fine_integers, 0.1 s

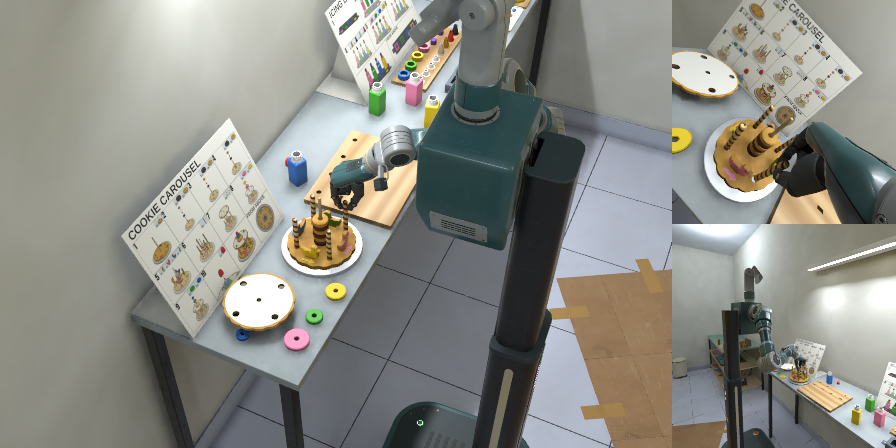R 373 -193 124, 6 0 -100, 98 21 6, 0, tips 15 37 124, 16 57 126, 7 45 63, -10 43 56, -22 41 51. Base. Camera -202 1114 1530, 29 -63 -72, -92 -40 -2
37350,-19281,12411,19459,24063,588,0,1518,3655,12420,1605,5725,12565,672,4480,6297,-995,4318,5587,-2163,4134,5099,0,0,0

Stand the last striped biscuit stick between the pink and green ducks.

37334,-19260,12181,19459,24065,586,0,1718,5263,11764,1877,4002,11852,670,4477,6280,-1008,4347,5565,-2094,4048,5170,4,-4,0
